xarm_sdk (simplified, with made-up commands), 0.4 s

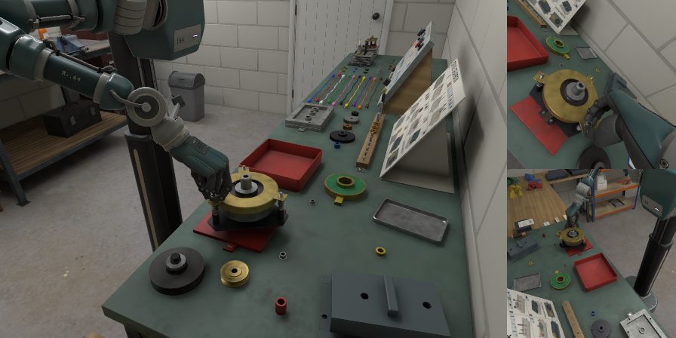R 377 -346 123, -1 0 -100, 97 25 -1, 6, tips 15 36 124, 24 58 125, 6 57 125, -10 42 56, -22 42 51. Base. Camera 713 -848 534, -37 78 -51, 91 42 -2
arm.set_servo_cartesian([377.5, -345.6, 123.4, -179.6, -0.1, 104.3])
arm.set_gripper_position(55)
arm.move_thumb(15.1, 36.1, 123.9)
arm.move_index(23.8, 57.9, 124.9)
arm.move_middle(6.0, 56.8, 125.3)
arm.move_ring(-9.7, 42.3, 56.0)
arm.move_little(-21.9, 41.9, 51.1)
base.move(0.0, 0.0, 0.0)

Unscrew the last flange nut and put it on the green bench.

arm.set_servo_cartesian([378.3, -345.5, 124.1, -179.9, -0.4, 127.9])
arm.set_gripper_position(0)
arm.move_thumb(14.1, 40.2, 122.9)
arm.move_index(22.7, 54.4, 124.0)
arm.move_middle(6.0, 54.5, 124.3)
arm.move_ring(-9.9, 42.4, 57.0)
arm.move_little(-21.6, 41.8, 51.7)
base.move(-0.1, 0.0, 0.0)
